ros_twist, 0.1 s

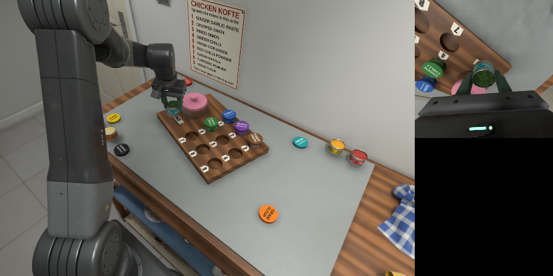R 574 267 124, 16 7 -99, -42 91 0, 48. Base. Camera 79 -293 701, 55 44 -71, 63 -78 0

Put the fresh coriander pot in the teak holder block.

twist: {linear: {x: 0.044, y: -0.223, z: 0.016}, angular: {x: -0.02, y: -0.01, z: -0.22}}
gripper: {position: 0.037}
cmd_vel: {linear: {x: 0.000, y: 0.000}, angular: {z: 0.00}}
